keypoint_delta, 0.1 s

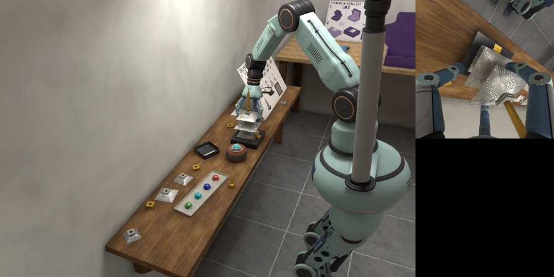R 154 844 1488, -11 96 -25, -40 -27 -88, 86, tips 0 -50 147, 45 25 147, -44 25 147. Base. Camera 961, -3 54 84, 100 5 0

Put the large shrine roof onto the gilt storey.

R501513499496498498500502506t500500500i498500500m500500500
